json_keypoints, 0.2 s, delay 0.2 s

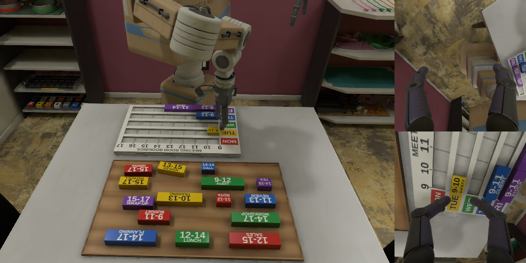R 260 -214 64, -5 5 -100, -64 77 7, 38, tips 0 -27 146, 0 27 146. L 339 242 291, 0 0 -100, 0 -100 0, 126, tips 0 75 146, 0 -74 147. Base. Camera 604 -938 661, -40 67 -63, 86 52 0
{"right": {"points": [266.4, -219.5, 183.2, 278.2, -235.8, 61.4, 241.4, -191.3, 65.7], "thumb": [0.0, -27.2, 145.8], "index": [0.0, 27.3, 146.3]}, "left": {"points": [339.3, 241.9, 411.3, 339.0, 168.8, 291.3, 338.9, 314.9, 291.2], "thumb": [0.0, 74.6, 146.0], "index": [0.0, -74.1, 146.5]}, "base": [0.0, 0.0, 0.000]}

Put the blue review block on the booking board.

{"right": {"points": [332.7, -281.2, 183.6, 346.0, -299.5, 62.3, 311.5, -253.2, 65.3], "thumb": [0.0, -27.3, 145.8], "index": [0.0, 27.8, 146.4]}, "left": {"points": [338.9, 241.2, 411.7, 338.7, 168.1, 291.7, 338.6, 314.2, 291.6]}, "base": [0.2, 0.0, 0.000]}
